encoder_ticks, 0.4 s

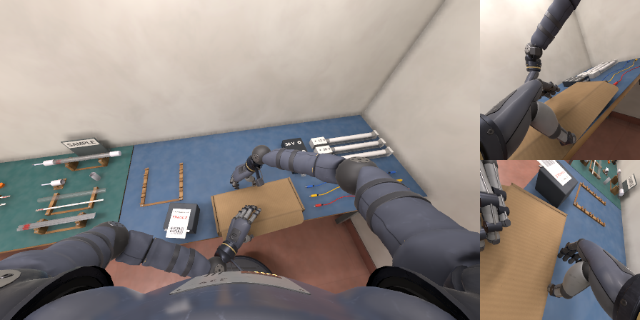R joints 56 15 -95 61 -94 46 131, 489 -24 847, -2 -23 -97, -2 97 -23, 61, tips 15 8 124, 21 84 125, 4 84 125, -13 85 122, -27 87 109. L joints 27 23 -113 91 -70 -66 134, 310 -57 872, 45 -51 -73, -76 21 -61, 96, tips 15 9 123, 21 -104 125, 4 -104 125, -12 -105 121, -28 -103 103. Torso joints 893. Base. Head 0 56. Camera 121 0 1593, 57 0 -82, 0 -100 0
2682,2216,962,2744,982,2575,3542,61,15,8,124,21,84,125,4,84,125,-13,85,122,-27,87,109,2353,2304,760,3080,1255,1291,3573,96,15,9,123,21,-104,125,4,-104,125,-12,-105,121,-28,-103,103,893,0,0,2048,2049,2680

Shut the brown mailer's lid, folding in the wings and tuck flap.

2675,2217,967,2735,992,2572,3523,58,16,12,125,21,84,125,4,84,125,-13,84,122,-27,86,109,2333,2273,761,2983,1225,1305,3636,94,15,5,124,21,-104,125,4,-105,125,-12,-105,121,-28,-103,103,893,0,0,2048,2049,2679
